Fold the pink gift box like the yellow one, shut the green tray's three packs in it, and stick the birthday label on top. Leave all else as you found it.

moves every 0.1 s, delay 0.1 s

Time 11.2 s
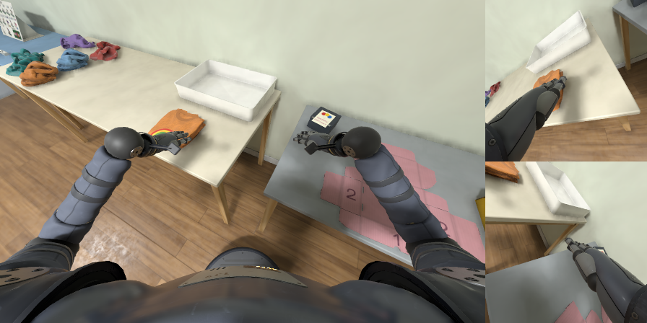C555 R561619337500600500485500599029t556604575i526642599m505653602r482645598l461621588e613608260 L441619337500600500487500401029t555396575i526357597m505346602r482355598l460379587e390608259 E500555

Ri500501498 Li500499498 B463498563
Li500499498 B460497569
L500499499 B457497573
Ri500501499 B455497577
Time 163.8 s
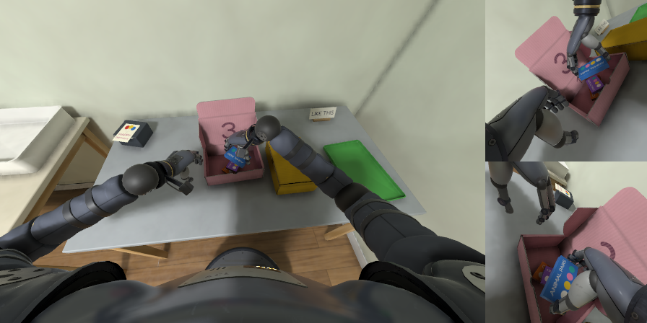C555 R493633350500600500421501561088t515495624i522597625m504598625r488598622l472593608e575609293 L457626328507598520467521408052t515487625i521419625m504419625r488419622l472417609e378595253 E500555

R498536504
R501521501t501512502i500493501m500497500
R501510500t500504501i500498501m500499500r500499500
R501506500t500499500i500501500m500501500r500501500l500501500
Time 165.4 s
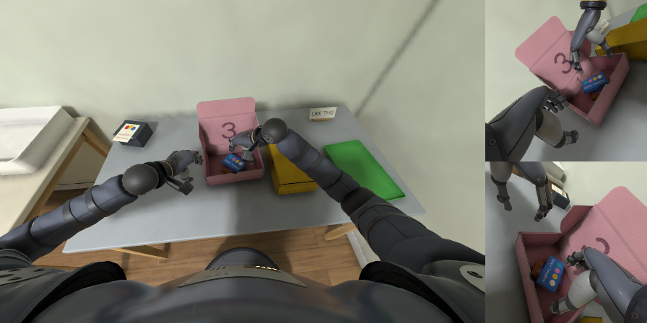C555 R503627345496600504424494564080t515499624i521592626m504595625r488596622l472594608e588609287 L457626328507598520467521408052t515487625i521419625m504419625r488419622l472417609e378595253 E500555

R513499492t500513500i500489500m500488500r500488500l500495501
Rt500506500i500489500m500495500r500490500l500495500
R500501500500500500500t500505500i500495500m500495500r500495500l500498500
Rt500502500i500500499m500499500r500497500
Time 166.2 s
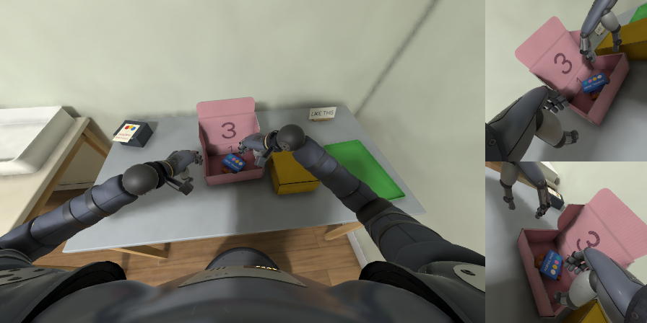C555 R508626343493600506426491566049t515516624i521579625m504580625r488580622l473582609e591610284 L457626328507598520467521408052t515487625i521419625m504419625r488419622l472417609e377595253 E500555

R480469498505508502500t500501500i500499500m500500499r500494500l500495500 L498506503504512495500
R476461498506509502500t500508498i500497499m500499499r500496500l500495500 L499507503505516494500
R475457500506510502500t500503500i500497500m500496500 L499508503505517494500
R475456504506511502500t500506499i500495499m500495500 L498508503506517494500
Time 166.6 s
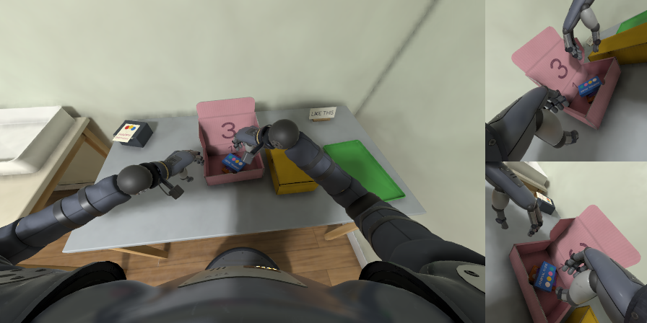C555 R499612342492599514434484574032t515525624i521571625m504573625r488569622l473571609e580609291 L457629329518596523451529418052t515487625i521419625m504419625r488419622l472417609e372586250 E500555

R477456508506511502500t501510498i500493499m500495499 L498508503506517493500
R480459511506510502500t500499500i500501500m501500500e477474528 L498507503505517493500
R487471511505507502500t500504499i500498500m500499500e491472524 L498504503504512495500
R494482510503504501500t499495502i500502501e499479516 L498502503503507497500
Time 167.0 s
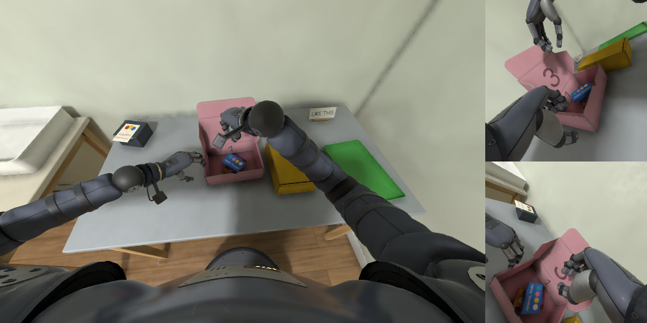C555 R490594346492597524447475581021t516531623i521566624m504568625r488568622l473569609e571600302 L457632331532591524436540434052t515487625i521419625m504419625r488419622l472417609e369577253 E500555

R497488508502503501500t500502500i500499500e500485511 L501503500501506498500
R497488507502503501500t501508498i500496499m500498499e498487509 L501501500502505498500
R497489508502503501500t500497501i500501501m500500501e496491507 L498503502502504498500e499492507
R496489508501503501500i500502501e496490507 L497504502501504499500
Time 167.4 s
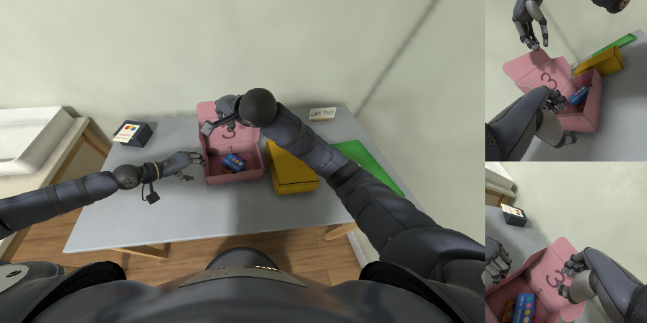C555 R488589349492596527451472582019t516532623i521565625m504567625r488568622l473569609e570595306 L457633331537590524433544440052t515487625i521419625m504419625r488419622l472417609e368572256 E500555

R496488509502503501500e498485509 L499503502501506498500
R496484515503505501500e498480512 L501503500503509497500
R496479522504506501500t500499500e493480512 L499504501504511496500
R495477527504507501500e488483510 L498505503504512495500
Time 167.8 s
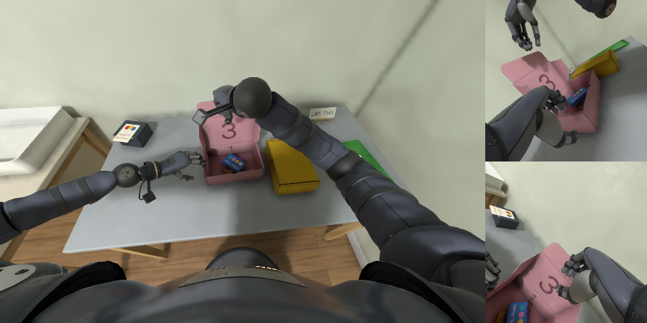C555 R486582356492595531457468585026t515527625i521567626m504567626r488568622l473569609e567587311 L456634332543587523428548450052t515487625i521419625m504419625r488419622l472417609e370580253 E500555

R494478534504506502500e485483509 L497507504505514494500
R493485537503505502500e487485508 L497508504506516494500
R495509532 L498508504506517494500
R496529521501501500500t500506500i500494500m500494500r500494500l500495500 L499509503505515495500
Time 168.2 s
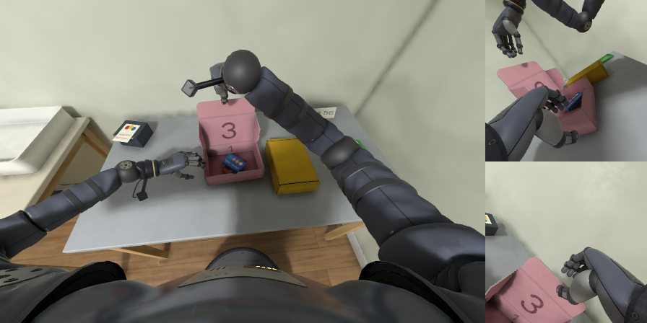C555 R483575370493593536465464586026t515527625i521567626m504567626r488568622l473569609e562582314 L456637333555582519424558470052t515487625i521419625m504419625r488419622l472417609e376591254 E500555

R499532510 L499511501503509497500
R501522502t500506500i500494500m500494500r500494500l500495500 L500512500
R501510499t500505500i500494500m500494500r500494500l500494500 L500512499
R500503496503500500500t500505500i500494500m500494500r500494500l500494500 L500511499
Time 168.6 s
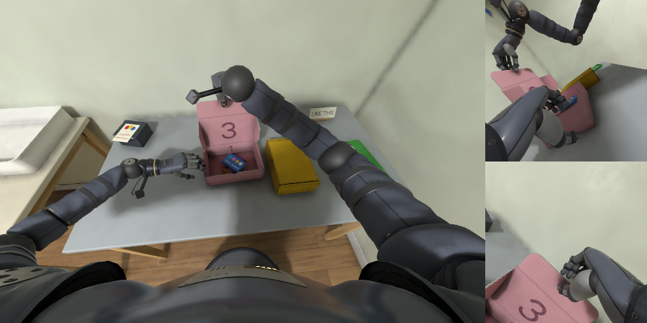C555 R483586374493593536465464586014t515532625i521561626m504561626r488561622l473564609e563587311 L455641334560578516424562480053t515487625i521419625m504418625r488419622l472417609e379596256 E500555

R502503490510500502500t500505500i500494500m500494500r500494500l500494500 L500509499m500502500
R503506484516500503500t500506499i500493499m500494499r500494500l500494500 Li500503500
R504508482518500503500t500505499i500494499m500494499r500494500l500494500 Lm500505500
R504511483519500503500t500505498i500495498m500499499r500494499l500493500 Li500505500m501506500
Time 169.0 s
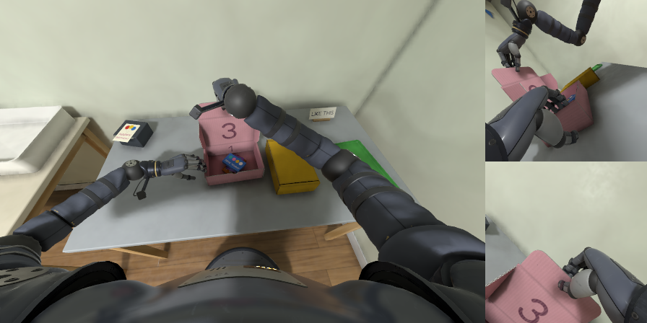C555 R483587370491585552466449579003t515537625i521556626m504553625r487554622l472556610e569594307 L455642334561578516425563481056t515487625i521416625m504416625r488419622l472417609e380597256 E500555

R503515486519500503500t501512495i499491496m500498498 Li501506500m501507500
R502520490519500503500t502519492i499487494m501497497e516524478 L501506500
R502524495518500503500i499487495m501495498r501497499l501497499 Li501507501m501508500
R501528498518500503500t502515494r501496498l502497498 Li500507500m500508499
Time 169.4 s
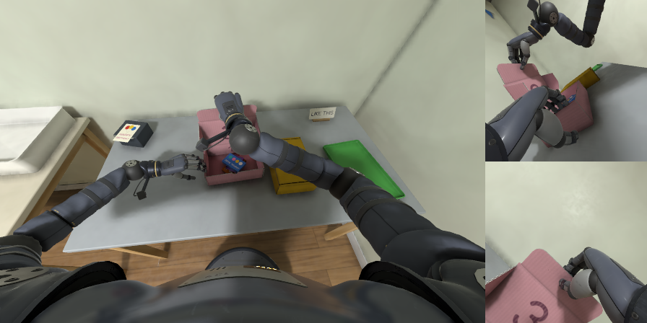C555 R484590365486566574470426560000t515542623i521556625m504553625r487551622l471553610e575604299 L455642335561578517425563481054t515487625i521418625m504417626r488419622l472417609e380597257 E500555

R500531502518500503500t502515494i499488495m500495498r501496498l501497499
R499532506518500503500i499487495e503520479 Lm500508499
R499530509518501504500r500498499e498515484 Li500506500
R499529511518501504500
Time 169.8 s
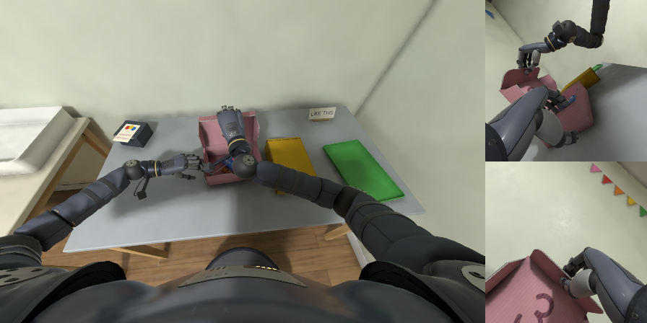C555 R484598365484542589474411537000t516542623i520556626m504554625r488550621l472550609e576612290 L455642335561577516425563481053t515487625i521419625m504418625r488419622l472417609e379597256 E500555

R498528514518500503500
R498523512513500502500t501511496i500492498m500497499r500499500 Li500506500
R500509500499500500500t500503499i500498500m500499500r501500500 Lm501508499
R502494488486500497500t500500499i500501500m500500499r500501500l500501500
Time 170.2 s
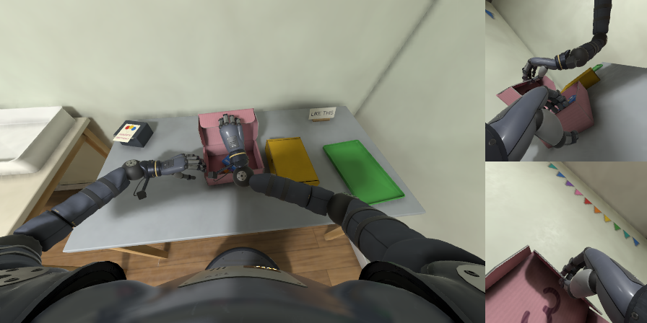C555 R484605368482520596478404516002t516540623i521558626m504556626r487551622l472550609e573614288 L455642334561577516425563481053t515487625i521419626m504419625r488419622l472417609e380597256 E500555

R504485483481500496500t500499499i500501499m500501499r500502500l500503500
R504480483480500496500t500498499i500503499m500502499r500504500l500504500
R503476485480500497500t499495500i500505499m500506500r500507500l500507500e502492509 Lm500509499
R502474486481500497500t499485501i500512499m501512500r500514500l500520500e498487516
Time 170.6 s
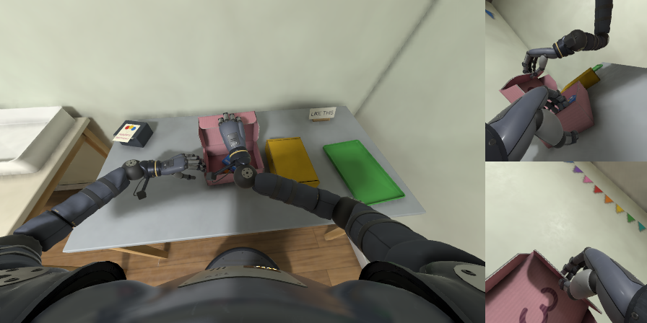C555 R485599360484545588474412540006t516538623i521560626m503557625r488554622l473553609e577614288 L455642334561577516425563481053t515487625i521419626m504419625r488419622l472417609e380597256 E500555

R502476485481500496500t499480501i500518499m500518500r500518500l499521501
R501478488481500496500t500483501i500514500m500515500r500514500
R496478498482501498500i500507500r500510500l500511499
R492479510483502499500r500507500 Li500506499
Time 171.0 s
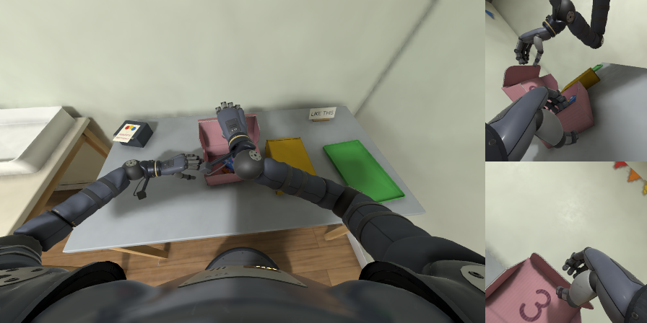C555 R486589354487568572470428562042t515519624i521577625m504575625r487572622l472574610e571608296 L455642334561577516425563481052t515487625i521420626m504419625r488419622l472417609e380597256 E500555

R489482517483502499500t500498500
R489485520483501499500r500503500
R490490523483501499500
R491495525483502499500e478477517
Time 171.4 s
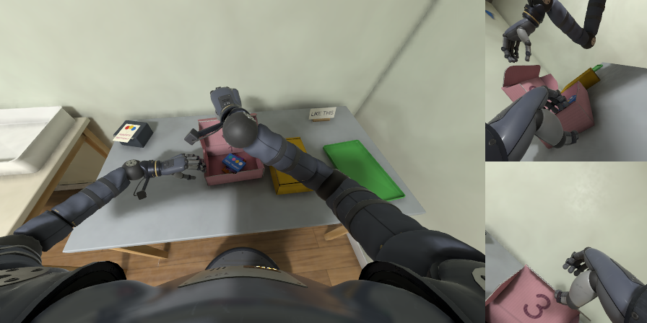C555 R482582360489584553470446579046t515517624i521577625m504577625r487577622l472579609e560599304 L456642334561577516425563481052t515487625i521420625m504419625r488419622l472417609e380597256 E500555

R492501526483502499500e480479514
R493505524485502499500e483482511 Li500505500m500509499
R495507520488502500500e489484509
R497506514491501500500e495487507
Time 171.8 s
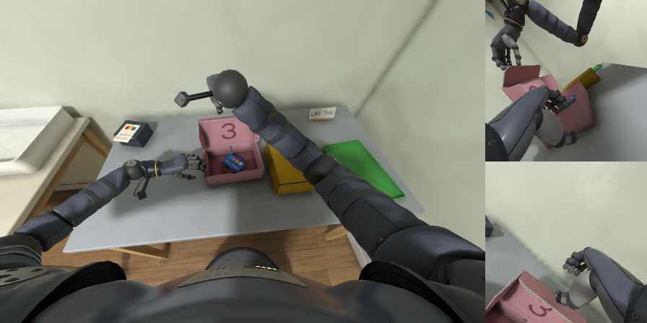C555 R479583369492594532472467590046t515517624i521577625m504577625r487577622l472579609e552591310 L456642334561577516425563481052t515487625i521420625m504419625r488419622l472417609e380597256 E500555

R499504508e499493504
R500501503 Lm499509498
Li500505500
hold
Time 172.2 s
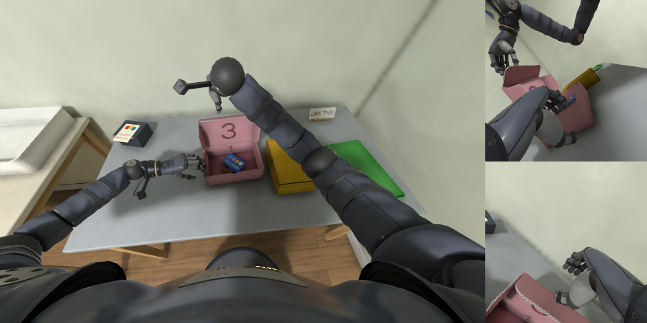C555 R478584372492596526472472592046t515517624i521577625m504577625r487577622l472579609e552589311 L456642334561577516425563481052t515487625i521420625m504419625r488419622l472417609e380597256 E500555

Lm500509499
hold
R499502502
hold
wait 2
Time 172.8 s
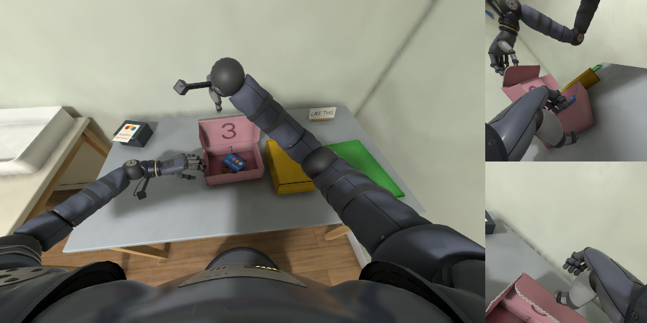C555 R478585372492596527473472592046t515517624i521577625m504577625r487577622l472579609e552589311 L456642334561577516425563481052t515487625i521420625m504419625r488419622l472417609e380597256 E500555

R501508499497500499500
R503515496495501499500
R504519487493501498500 Li500505501m501510499
R505519477492500498500e508505497
R505518472493500498500e517499501
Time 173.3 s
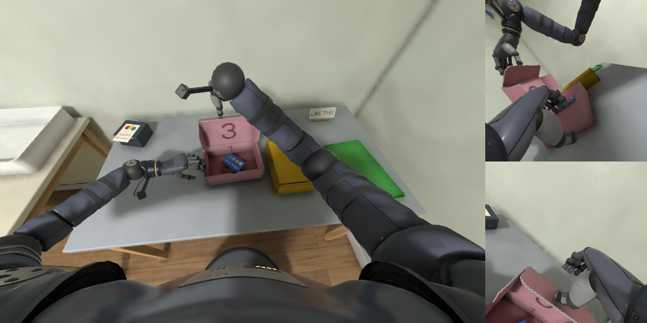C555 R480591367494598519473480594046t515517624i521577625m504577625r487577622l472579609e554591309 L456642334561577516425563481052t515487625i521420626m504419625r488419622l472417609e380597256 E500555

R505520472495500498500e521499501 Li500505500
R505523474e518507496
R504526476e514515490 Li500505499
R503529480501500501500t499498501
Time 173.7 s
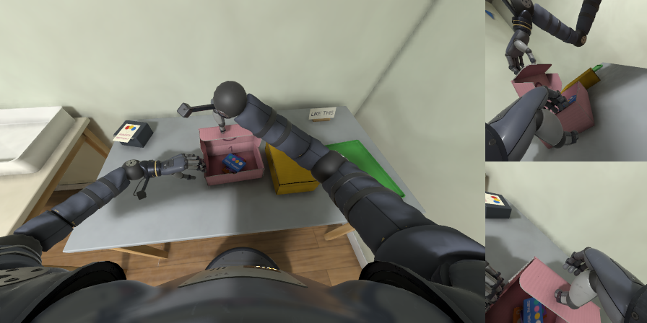C555 R482599355496599514472485595044t515518624i521577625m504577625r487577622l472579609e561594308 L456642334561577516425564481052t515487625i521420626m504420626r488419622l472417609e380597256 E500555

R503529485503500501500t499497501
R503526488507500502500
R502521490510500503500
R502519491511500503500 Lm500509498
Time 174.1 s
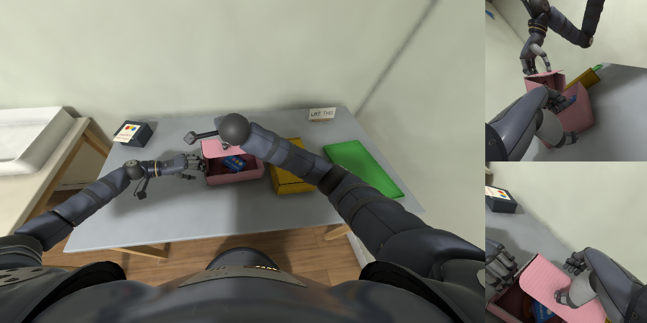C555 R483610348494598521473478594047t515515625i521577625m504577625r487577622l472579609e567603301 L456642334561577516425564481052t515487625i521420625m504420626r488419622l472417609e380597256 E500555

R502519492512500503500 Li500504500
R502522492512500503500e514520478
R502525493513500503500t500501500e514521476
R502524493514500504500
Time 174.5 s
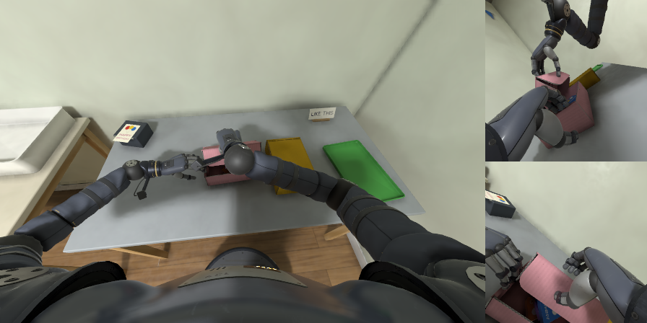C555 R484618344489592537474461589048t515514625i521577625m504577625r487577622l472579609e573611293 L456642334561577516425563481052t515487625i521420625m504419625r488419622l472417609e380598256 E500555

R503522493515500504500
R502520493516500504500t500503499
R502519495515500504500 Li500504499
R502519496514500504500t500504500
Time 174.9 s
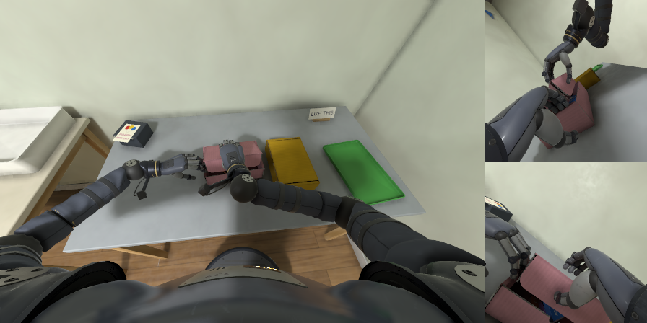C555 R485626340484582556477442578048t515515624i521577625m504577625r487577622l472579609e578617283 L456642334561577516425563481052t515487625i521420625m504419625r488419622l472417609e380597256 E500555

R501518497511500503500t501500500i500502500m500503500r500503500l500503500
R501513498501500500500 Lm500510498
R501506499489500497500t501496500i500505500m500505500r500505500l500505500 Li500503500
R501504498483500495500t500496500l500503500e495494512
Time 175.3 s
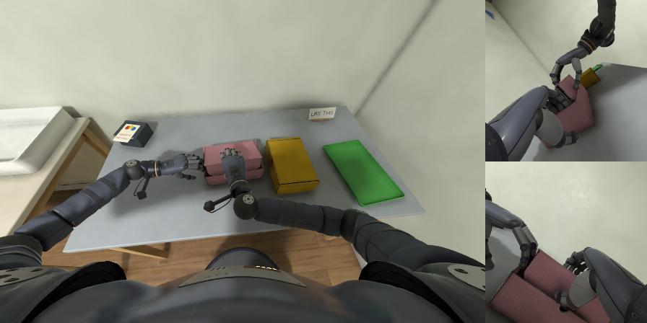C555 R486631338482577561479436574050t516515624i521580625m504579625r487580622l472582609e579619279 L456642334561577517425563481052t515487625i521420625m504420625r488419622l472417609e380597256 E500555

R501506497481500494500t500495500i500504500m500504500r500504500l500503500 Li500503501
R501508496481500494500t499495500i500504500m501504500r500504500l500503500
R501510496480500494500i500504501m501504501r500504500l500504500
R501512497480500494500t500496501i500505501m501504501r500504500l500504500
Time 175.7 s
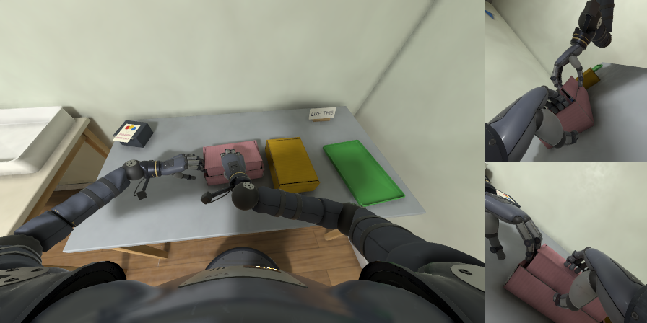C555 R486633335488591539475460588063t515510624i521587625m504587624r487585622l472587609e576616284 L455642334561577517425563481053t515487625i521419626m504419625r488419622l472417609e380597256 E500555

R500514498480500494500t500496500r500503500l501501501 Lm501510498
R500517499485500495500i501501500 Li500505500
R500513502i501499500m500497501l500501500 Lm501511498
R500508500497500499500i500498500 Lm500511498
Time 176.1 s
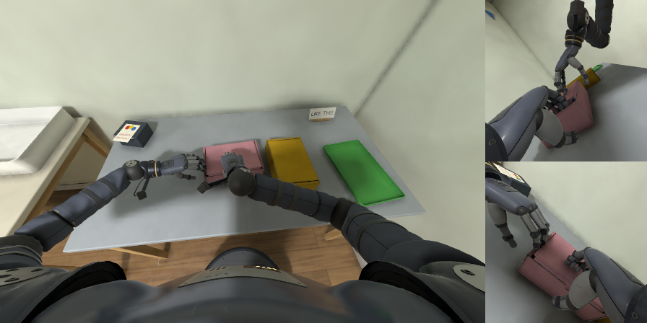C555 R487637332495598518473481594071t515506624i521591626m504591625r487588622l473588610e574616285 L456642334562577516425564481052t515487625i521420626m504419625r488419622l472417609e380597256 E500555

R500506500m500497501
Rm500496500
Li500504499
Rm500495500
R500503501 Li500504499
Rm500494500 L499506499t500504500i500499500m500506499r500495500l500496500
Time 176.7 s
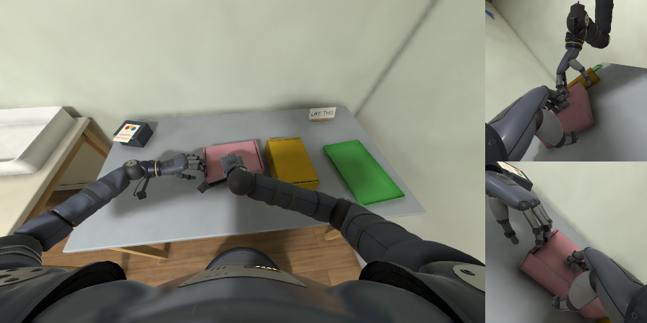C555 R487639332495598517473482595070t515505624i521589626m504591626r487588622l473591609e573616285 L456642334561577516425563481052t515487625i521420625m504420625r488419622l472417609e380597256 E500555

L499497499t500513500i500490501m500497500r500487500l500489498
L499486499t500515500i500488501m500493501r500485500l500487497e491486502
Rm500494500 L499477500i500485500m501491501
Rm500494500 L500475500i500492500m500487500
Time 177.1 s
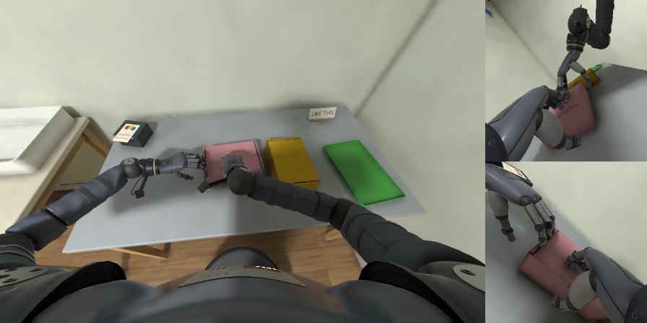C555 R487638332495598517473482595069t515505624i521589626m504589625r487588622l473591609e574616285 L455637334560579516424562480075t515501625i521408626m504414626r488405622l472404607e377593256 E500555

L501484500
hold
Rm500494500
Rm500493500 Lm500499500
L500500500
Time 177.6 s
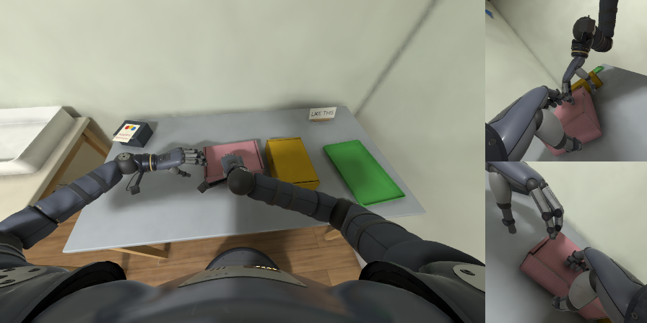C555 R487639332495598517473482595069t515505624i521589626m504589625r487588622l473591609e573616285 L455633334560579516424562480083t515503625i521404626m504405625r488404622l472404607e376591256 E500555

Lt500501500i499499500m500505499r500501500
Lt500504500i497496500m500527492r500518498l501507502
Lt500507499i495493498m501543474r501546481l503532501
Lt500508499i495493498m502542458r502553456l507555480
Lm502526459r502536450l506548454
